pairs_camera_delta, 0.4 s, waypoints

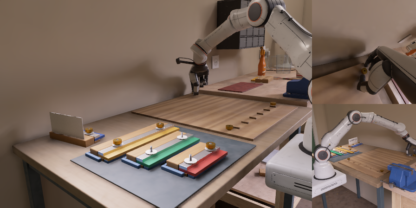R 218 -50 1472, 5 97 24, 5 -24 97, 19, tips 24 38 155, 24 95 156, 9 62 105, -14 57 93, -31 56 84. Camera 317, -4 -97 -24

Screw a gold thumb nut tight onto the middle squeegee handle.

position x=-1 y=+1 z=+0 rotation rx=-0.1 ry=+0.0 rz=+0.0 grip=-4 thumb thumb_x=+0 thumb_y=+5 thumb_z=+0 index index_x=+0 index_y=-5 index_z=+0 middle middle_x=+0 middle_y=+0 middle_z=+0 ring ring_x=+0 ring_y=-1 ring_z=-2 little little_x=+0 little_y=+0 little_z=+0
